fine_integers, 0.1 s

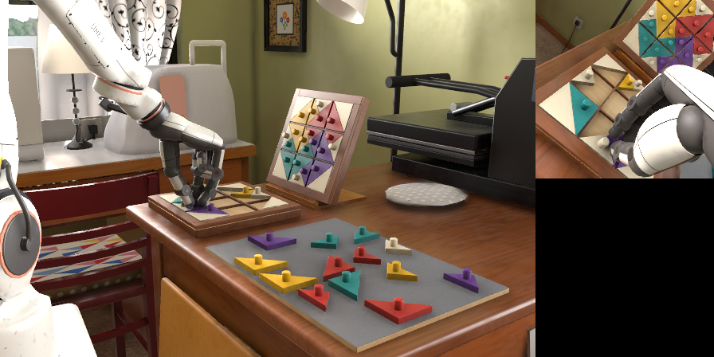R 454 397 52, 8 1 -100, 96 25 8, 1, tips 21 53 176, 34 75 179, 9 77 178, -14 61 80, -32 60 72. Camera 89 -664 371, 44 87 -24, 89 -45 0
45426,39706,5228,18872,24388,848,111,2104,5339,17612,3360,7503,17851,896,7657,17804,-1428,6074,7966,-3157,5981,7229

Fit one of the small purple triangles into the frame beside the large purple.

45668,39807,4953,19082,24667,405,0,2153,6208,17342,3224,7009,17677,869,7305,17629,-1464,6073,7957,-3079,5935,7233
